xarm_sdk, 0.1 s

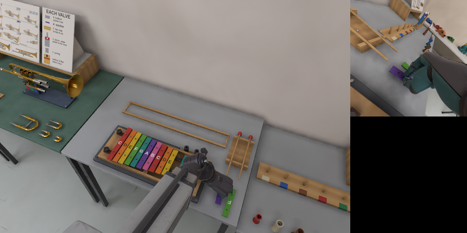R 576 31 31, 6 2 -100, 45 -89 1, 4, tips 16 39 120, 22 55 121, 6 61 123, -8 29 64, -17 31 57. Base. Camera 130 -120 1000, 48 44 -76, 68 -73 1
arm.set_servo_cartesian([575.6, 30.6, 31.3, 179.6, -3.7, 26.9])
arm.set_gripper_position(41)
arm.move_thumb(15.8, 38.9, 119.9)
arm.move_index(22.3, 55.2, 120.8)
arm.move_middle(5.6, 61.5, 123.0)
arm.move_ring(-7.7, 29.1, 63.7)
arm.move_little(-17.5, 30.8, 56.8)
base.move(0.0, 0.0, 0.0)

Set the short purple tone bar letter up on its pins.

arm.set_servo_cartesian([574.5, 36.3, 45.4, 179.6, -3.7, 26.9])
arm.set_gripper_position(0)
arm.move_thumb(16.7, 46.1, 117.0)
arm.move_index(22.3, 55.3, 120.8)
arm.move_middle(5.4, 55.3, 120.5)
arm.move_ring(-8.0, 29.3, 62.4)
arm.move_little(-16.9, 30.8, 57.3)
base.move(-0.2, -0.2, 0.0)
